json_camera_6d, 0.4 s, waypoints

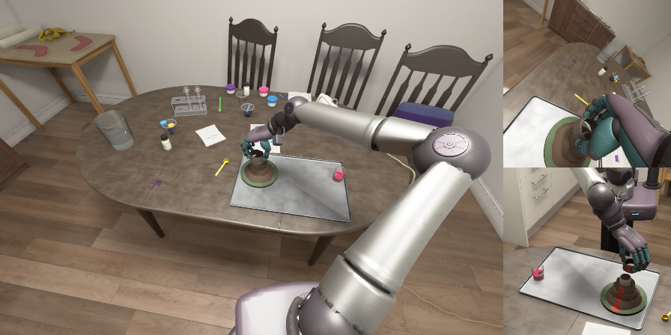R 16 -41 782, 0 67 74, -95 -24 21, 44, tips 15 16 124, 21 74 125, 4 78 126, -12 71 122, -28 72 109. Camera 694, 0 -67 -75
{"arm": {"position": [0.016, -0.041, 0.782], "rotation": [-0.322, 0.704, -0.633, -0.947, -0.241, 0.213], "gripper": 0.044, "thumb": [0.015, 0.016, 0.124], "index": [0.021, 0.074, 0.125], "middle": [0.004, 0.078, 0.126], "ring": [-0.012, 0.071, 0.122], "little": [-0.028, 0.072, 0.109]}}

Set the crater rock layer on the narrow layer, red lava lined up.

{"arm": {"position": [0.028, -0.056, 0.807], "rotation": [-0.335, 0.701, -0.630, -0.942, -0.250, 0.222], "gripper": 0.030, "thumb": [0.016, 0.031, 0.122], "index": [0.021, 0.067, 0.124], "middle": [0.005, 0.070, 0.124], "ring": [-0.012, 0.069, 0.121], "little": [-0.028, 0.072, 0.109]}}
